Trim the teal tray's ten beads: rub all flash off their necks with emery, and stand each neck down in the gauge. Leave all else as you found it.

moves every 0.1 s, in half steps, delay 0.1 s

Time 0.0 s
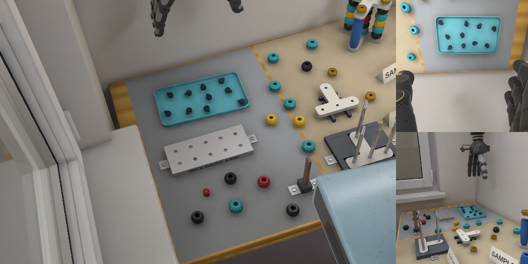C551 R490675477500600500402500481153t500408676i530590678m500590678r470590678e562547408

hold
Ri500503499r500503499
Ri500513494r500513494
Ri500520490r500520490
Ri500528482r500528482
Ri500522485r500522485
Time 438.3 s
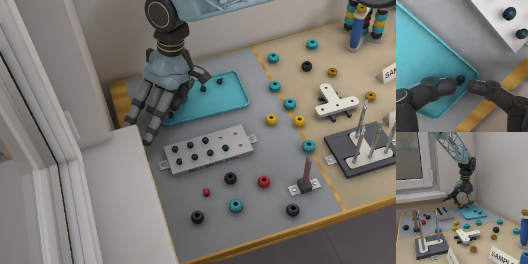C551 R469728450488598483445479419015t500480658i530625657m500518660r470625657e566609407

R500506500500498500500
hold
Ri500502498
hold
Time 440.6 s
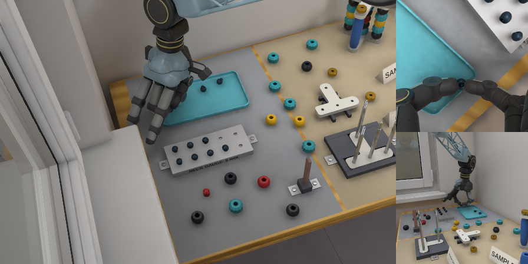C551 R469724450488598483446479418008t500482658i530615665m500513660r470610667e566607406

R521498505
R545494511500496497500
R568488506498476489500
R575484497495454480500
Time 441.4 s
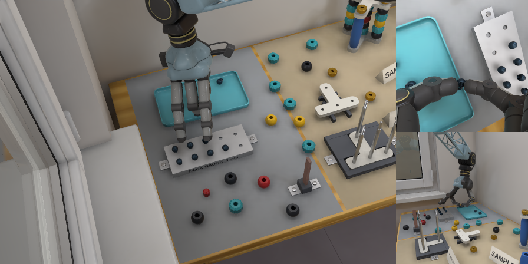C551 R491720447521596482490483402008t500482658i530615665m500513660r470610667e567604405

R555496453511416458500
R554502449516418461500
R548504449520422466500e470442446
R542508454521432473500
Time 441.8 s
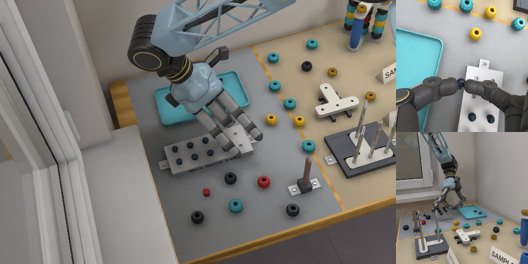C551 R505720436551585517550487414008t500482658i530615665m500513660r470610667e557592394

R528520469515454484500
R512526484508478490500
R504520496
R501508499501498499500
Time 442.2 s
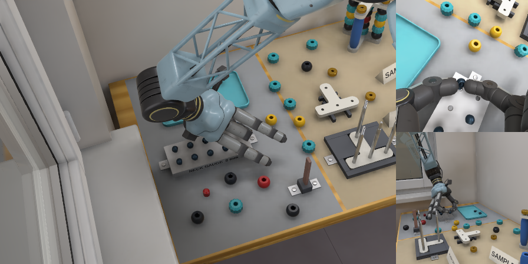C551 R509724433552578534567488426008t500482658i530615665m500513660r470610667e554589389

hold
hold
hold
hold
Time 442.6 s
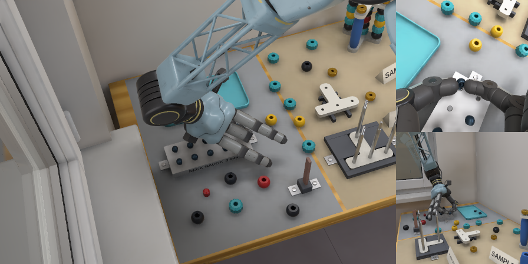C551 R509724433552578535567489427008t500482658i530615665m500513660r470610667e554589389

R501508499500506500500
R501516499500510500500
R500514500
hold
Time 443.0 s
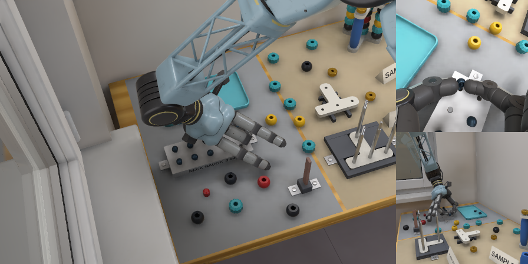C551 R509726433553578532564488424008t500482658i530615665m500513660r470610667e553592390

hold
hold
Ri500501499m500498499
Rt500501500m500499500
Rt500499500i500501500m500501500
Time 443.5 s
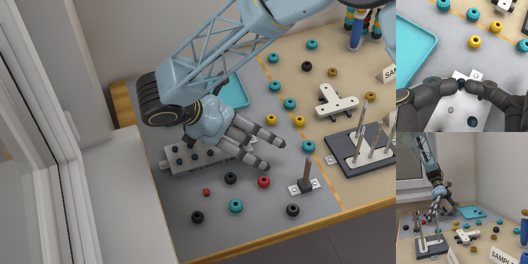C551 R509726433553578532564489424008t500482658i530614666m500513660r470610667e553592390

hold
Rt500498500m500501500
Rt500497500i500504497m500504500r500504497
Rt500498500i500506495r500509494
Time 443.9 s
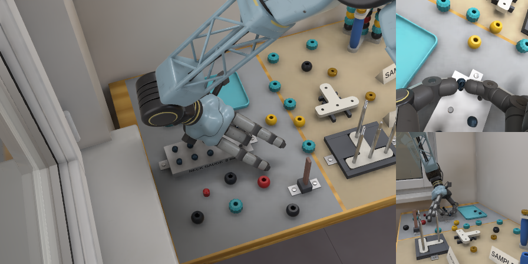C551 R509726433553578532564489424010t500481658i530615665m500514660r470610667e553592390

Rt500499500i500507494r500510493
Ri500505495r500510493
Ri500505496r500506495
R500496500500502500500r500504497
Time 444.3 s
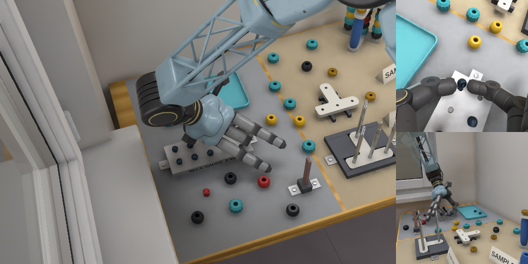C551 R509726433553578532564488424015t500480658i530618663m500518660r470622659e553592390

R500482500499512501500i500503497r500501499
R500468500499528501500i500505496r500503497
R501472504497556503500
R501486507496582504500
